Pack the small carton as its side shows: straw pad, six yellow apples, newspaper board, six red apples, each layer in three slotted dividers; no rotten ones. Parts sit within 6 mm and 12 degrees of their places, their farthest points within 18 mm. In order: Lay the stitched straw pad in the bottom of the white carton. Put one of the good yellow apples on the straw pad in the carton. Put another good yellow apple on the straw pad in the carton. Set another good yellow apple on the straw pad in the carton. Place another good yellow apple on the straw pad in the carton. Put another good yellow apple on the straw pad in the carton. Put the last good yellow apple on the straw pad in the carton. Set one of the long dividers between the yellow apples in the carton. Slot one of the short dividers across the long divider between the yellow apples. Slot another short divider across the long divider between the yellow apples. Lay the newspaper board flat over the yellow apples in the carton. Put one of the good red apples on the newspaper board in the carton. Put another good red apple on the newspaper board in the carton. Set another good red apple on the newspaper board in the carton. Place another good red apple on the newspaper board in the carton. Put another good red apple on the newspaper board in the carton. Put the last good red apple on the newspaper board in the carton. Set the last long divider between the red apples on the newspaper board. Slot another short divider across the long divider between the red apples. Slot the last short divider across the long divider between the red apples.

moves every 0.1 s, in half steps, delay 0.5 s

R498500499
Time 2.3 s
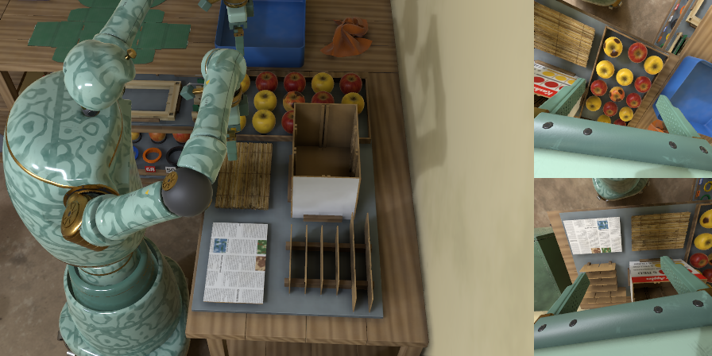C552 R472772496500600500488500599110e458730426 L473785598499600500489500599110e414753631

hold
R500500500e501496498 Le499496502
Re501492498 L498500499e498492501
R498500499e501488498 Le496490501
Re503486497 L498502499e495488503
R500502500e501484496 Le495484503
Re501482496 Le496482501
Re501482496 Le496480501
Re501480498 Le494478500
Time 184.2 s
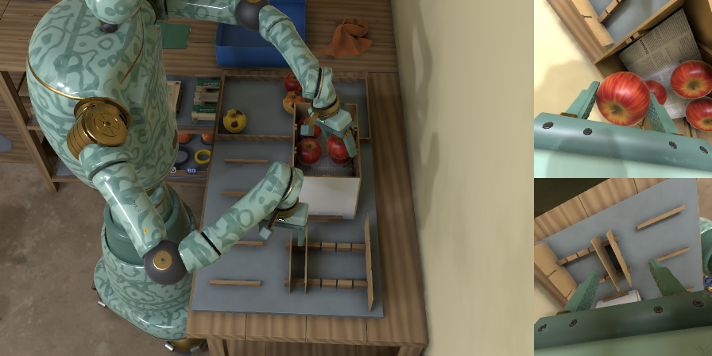C552 R502814454500600501402500521078e442777417 L541806515533593488442531575070e485750583

hold
L500498502e500492500
hold
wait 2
L498508500
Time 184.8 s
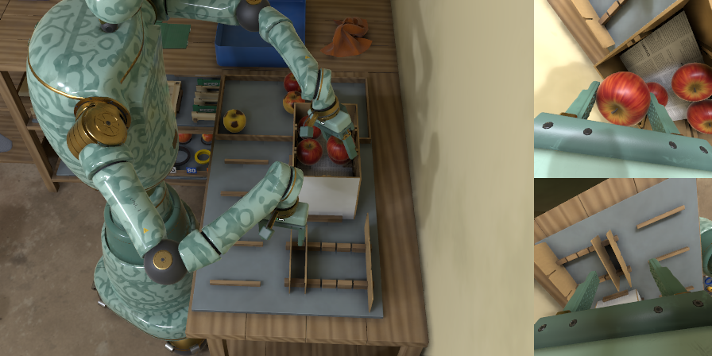C552 R502814454500600501402499521078e442777417 L541806515534593487442531575070e486750584

L498520500
L496542496
L497560494
L501570492500500500500
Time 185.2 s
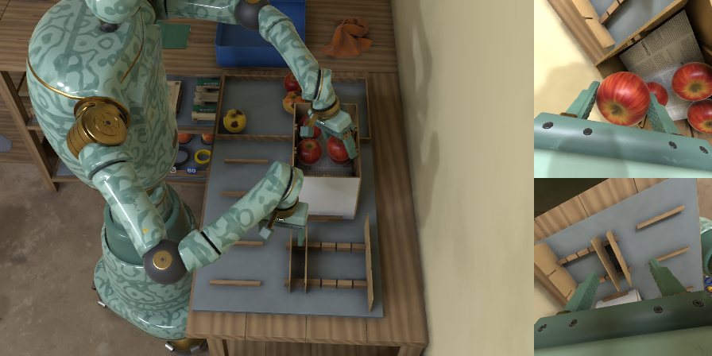C552 R502814454500600501402499521078e442777417 L542806515534593487442531575070e486749584

L505568490
L505556490500500500500
L505544494
L504530496
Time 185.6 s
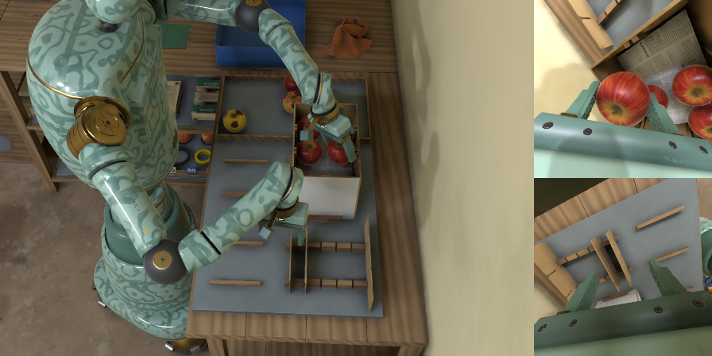C552 R502814454500600501402499521078e442777417 L541813515533593487442531576070e485755582

L502518498
L500508500
hold
hold
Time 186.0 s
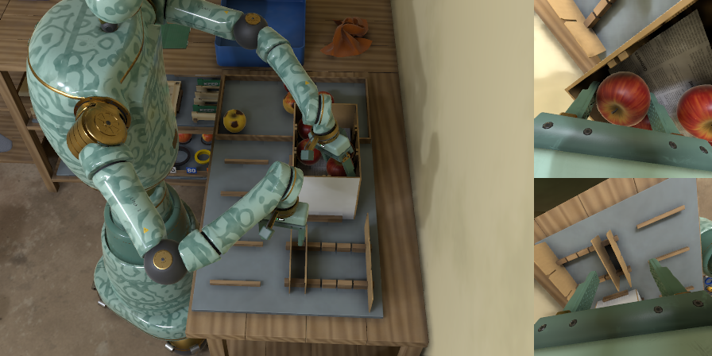C552 R502814454500600501402499521078e442777417 L542827513533594488442530576070e482763576

L498498502500500500510
L498498502500500500506
hold
hold
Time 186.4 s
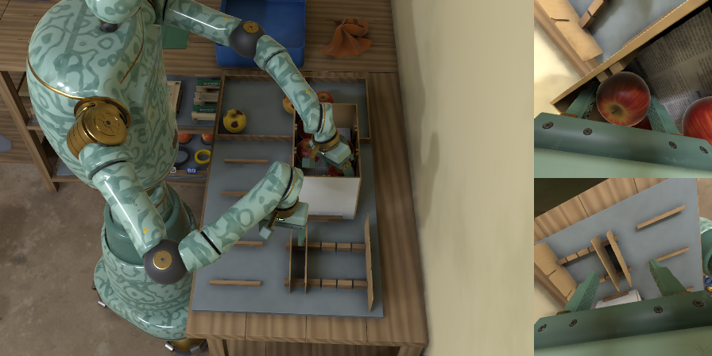C552 R502814454500600501402500521078e442777417 L543831512533594488442531576070e482764575

L500498500
L496488502
L490474503
L485460507
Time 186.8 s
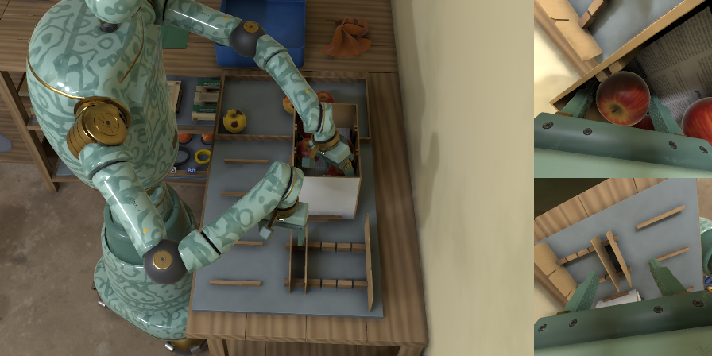C552 R502814454500600501402500521078e442777417 L543831513533594488442531576076e482764575

L481452508502502500508e513464527
L482442516506506503500
L487438529510512505500
L491444553512518505500
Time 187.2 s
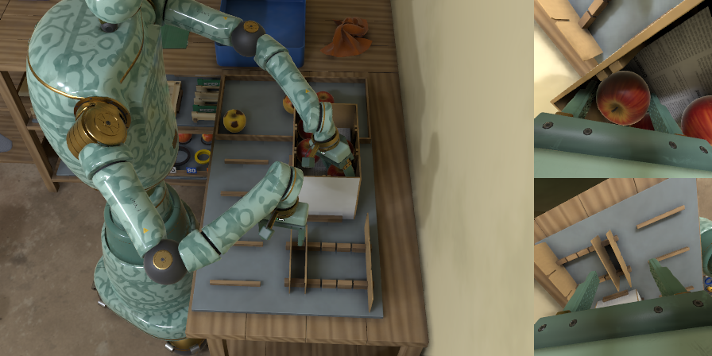C552 R502814454500600501402499521078e442777417 L542829513533593488442531576076e483763577

L492456580514520505500
L496470598515522508500
L499482606517524508500
L499490608515524508500
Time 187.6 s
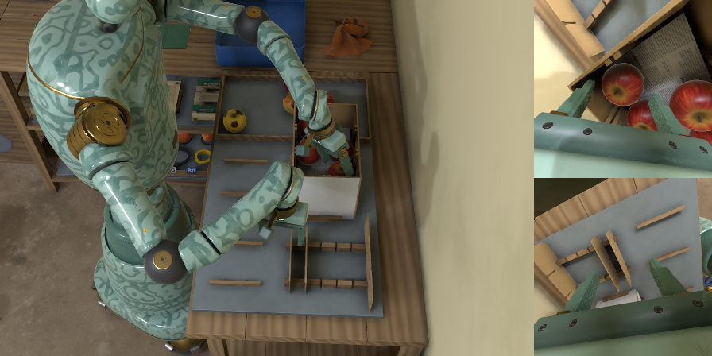C552 R502814454500600501402499521078e442777417 L539818515532594489444528578084e485755584

L501494611515522510500
L503498611515522510500
L501500611515524510500
L501502611515524510500
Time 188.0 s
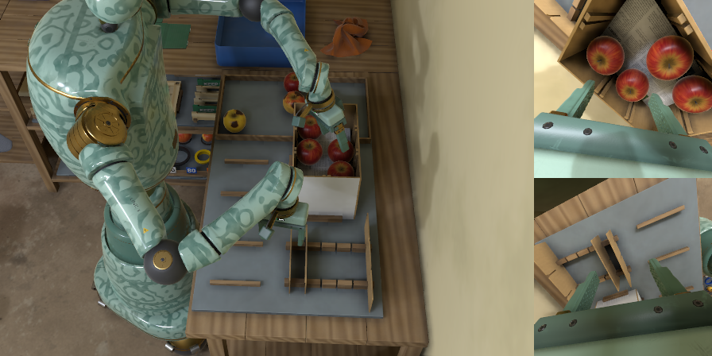C552 R502814455500600501402499521078e442777417 L538809533527596494457518588084e487750601

L501506611513524509500
L501510611513524509500
L499516606513522509500
L498526602513522509500
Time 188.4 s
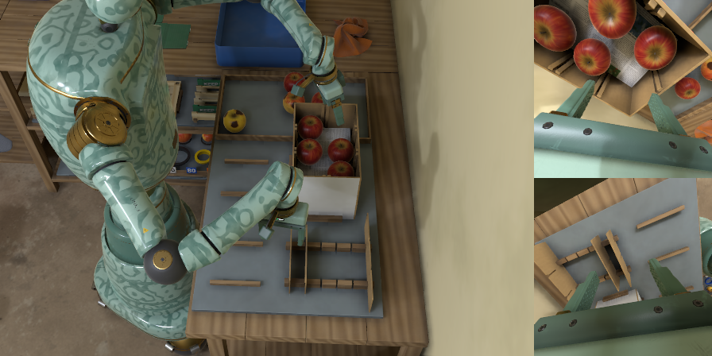C552 R502814454500600501402499521078e442777417 L538808557521598500473505596084e485749618

L496540596513522511500
L494560576511522511500
L495576554511522509500e493532507
L493582527509520509500
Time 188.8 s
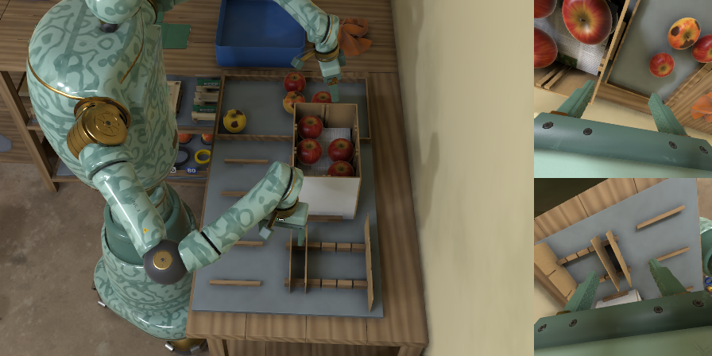C552 R502814455500600501402499521078e442777417 L538810581515599507491495599084e480751631

L491582511509518509500
L494560501505512507500
L496536500504508502500
L498516500502504500500
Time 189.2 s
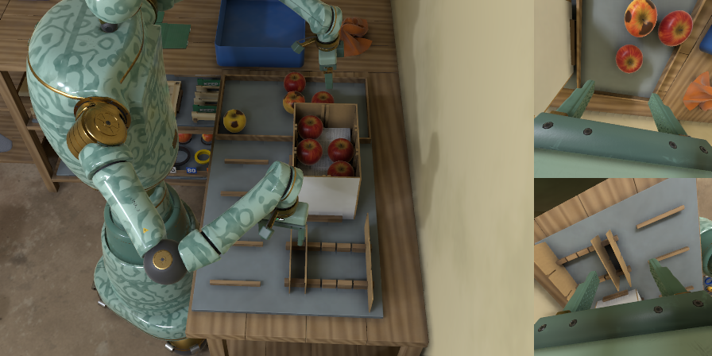C552 R502814455500600501402500521078e442777417 L537821600508599513509486599084e477757637

hold
hold
hold
L498498500
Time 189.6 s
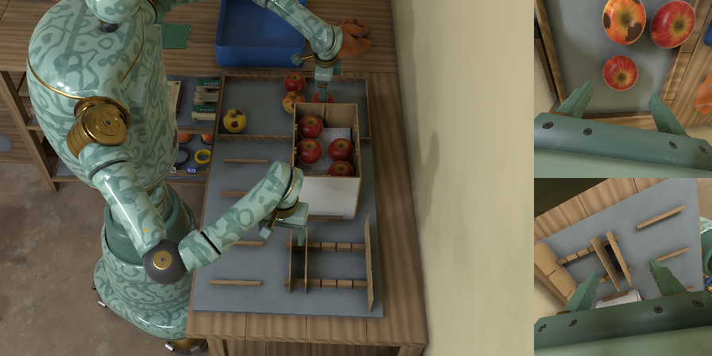C552 R502814454500600501402499521078e442777417 L536836603504598517521482596084e478764634

L498504500
L498514500
L498530502
L498548504
L497558506
L497556508
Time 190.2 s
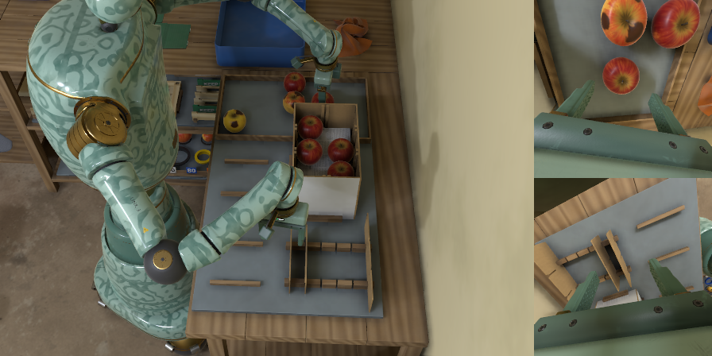C552 R502814454500600501402499521078e442777417 L536838603504598518523482596084e478764634

L499544506
L499532506
L500516504
L500506502
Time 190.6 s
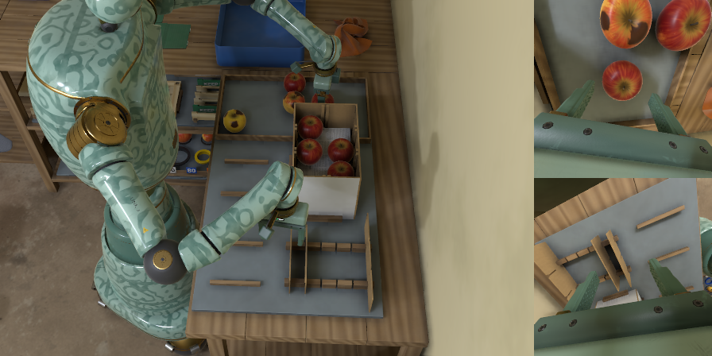C552 R502814454500600501402500521078e442777417 L535846603504598518522482596084e477769631

hold
hold
hold
hold
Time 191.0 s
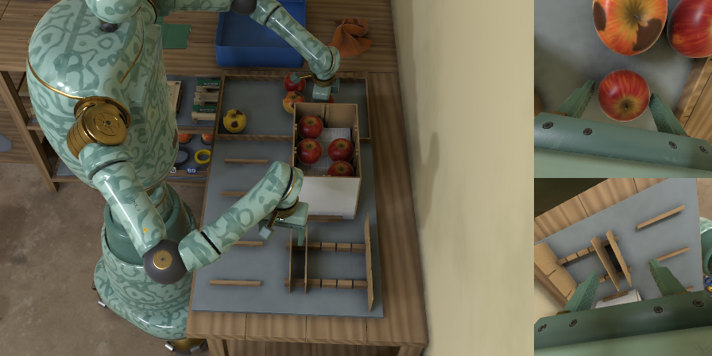C552 R502814454500600501402500521078e442777417 L535855605504598518522482596084e477774630

L500498500500500500483
hold
hold
hold
L498496500
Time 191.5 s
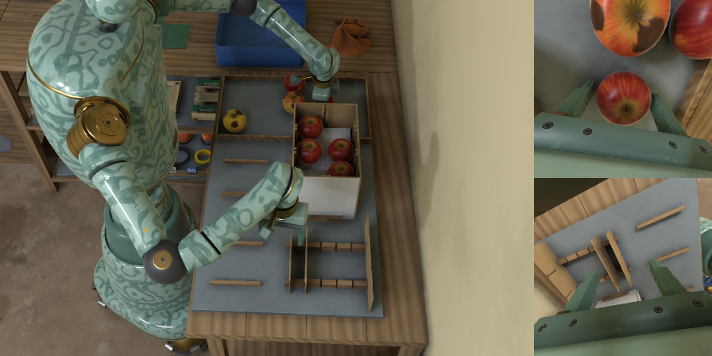C552 R502814454500600501402499521078e442777417 L535856605504598518523482596084e477774630

L498486498
L500468496500502500500
L502442484500510500500
L503420470500516500500
L504408458500518500500
L505400448500520502500e517446490
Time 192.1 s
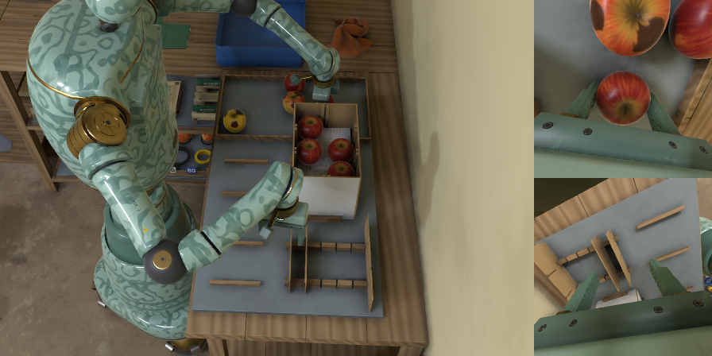C552 R502814454500600501402499521078e442777417 L535855605504598518523482596069e477773630

L506402444500522502500e518446482
L506402442500522502500e517450476
L506402440500522502500e517452470
L506406436500522500500e518454462
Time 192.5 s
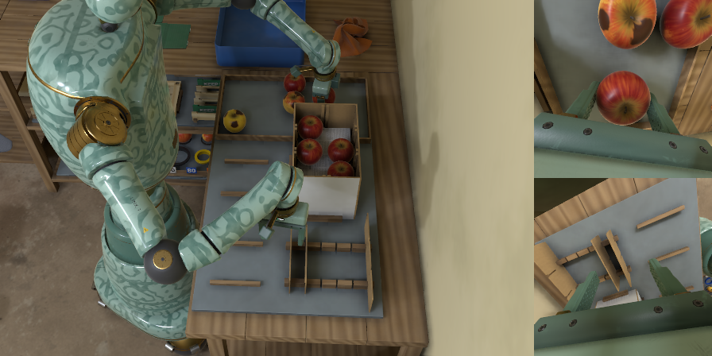C552 R502814455500600501402499521078e442777417 L536841600506598517531482593069e478766632

L509412431500522500500e517454453
L510420425500520500500
L508444420500520500500
L510468417500518500500
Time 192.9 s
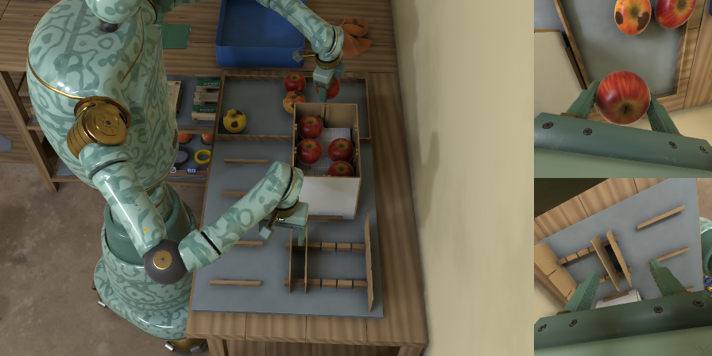C552 R502814454500600501402499521078e442777417 L538820588508598516546482587069e482754627

L510500419500518500500
L510524425500516498500
L506530444500512498500
L503522466500508498500
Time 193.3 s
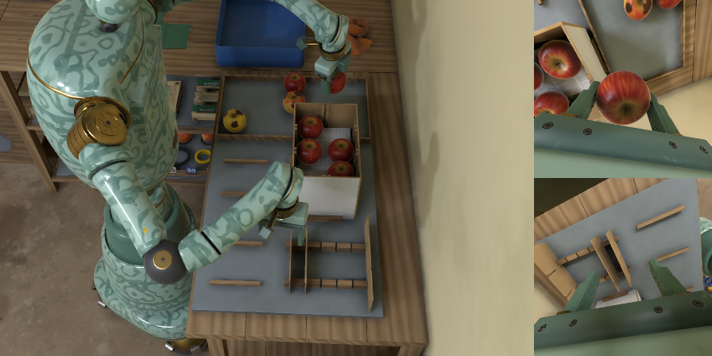C552 R502814454500600501402499521078e442777417 L540802572510598514559482579069e486746614

L501510486
hold
hold
L490508497
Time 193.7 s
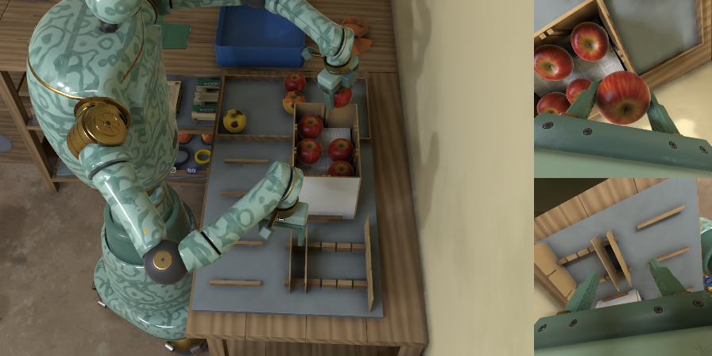C552 R502814454500600501402499521078e442777417 L542803554512598513569482570069e487748599

L480522494
L477538494
L480552498498502502500
L503560510
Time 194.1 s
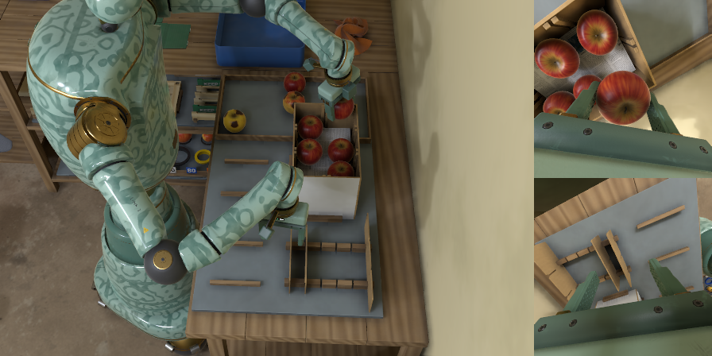C552 R502814454500600501402500521078e442777417 L543805552512598513571482569069e487749597

L528562523500500500500
L526560519
L515554512
L507540507
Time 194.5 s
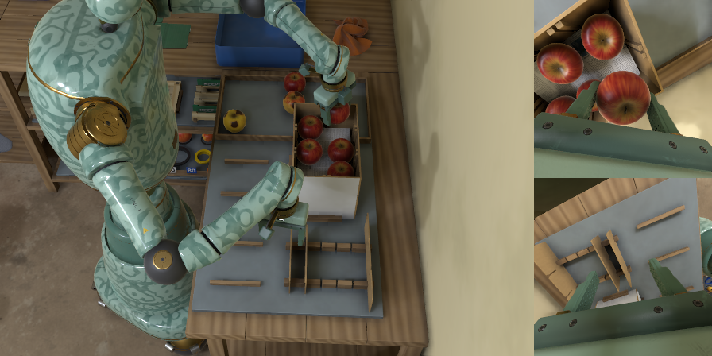C552 R502814454500600501402499521078e442777417 L539812550512598513571482568069e487754599

L502526504
L500512502
hold
hold
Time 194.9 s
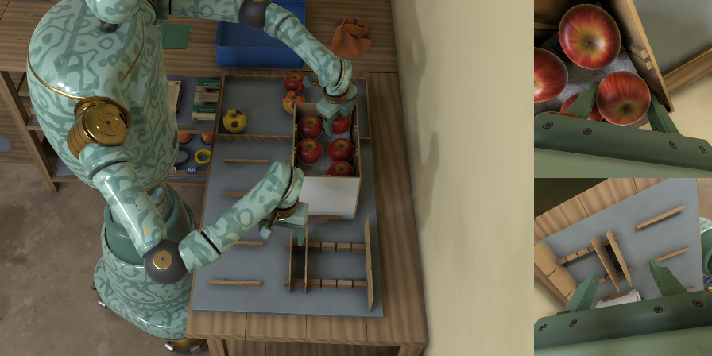C552 R502814454500600501402499521078e442777417 L543826554512599513571483568069e486762597

hold
hold
hold
hold
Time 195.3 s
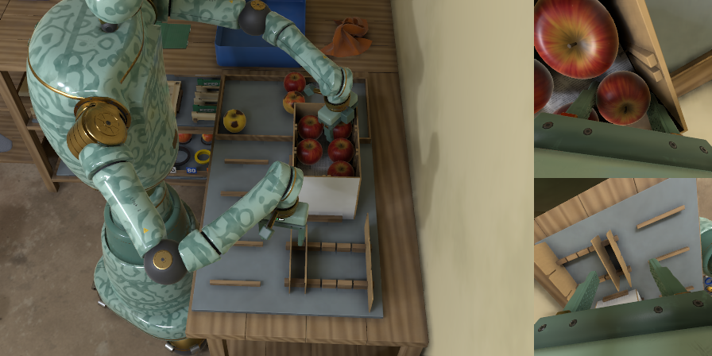C552 R502814454500600501402500521078e442777417 L544831555512599512571483568069e486764596

L498498500500500500507
hold
hold
hold
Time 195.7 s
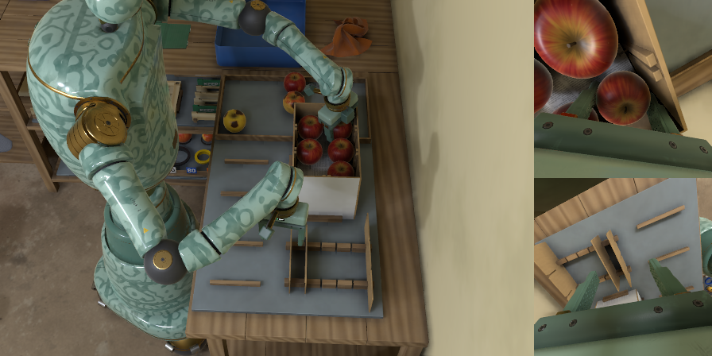C552 R502814454500600501402499521078e442777417 L544831555512598513571483568069e486764596

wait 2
L498494500
L498482498
L496468496
L492454495
L490442497500500502500
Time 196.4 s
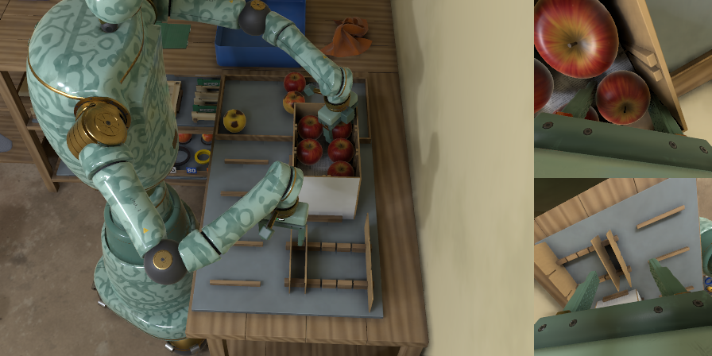C552 R502814454500600501402500521078e442777417 L544831555512598513571483568076e486764596

L490432503495504506500
L486434519493506507508
L480446540493506507500e500466556
L478462562493506509500
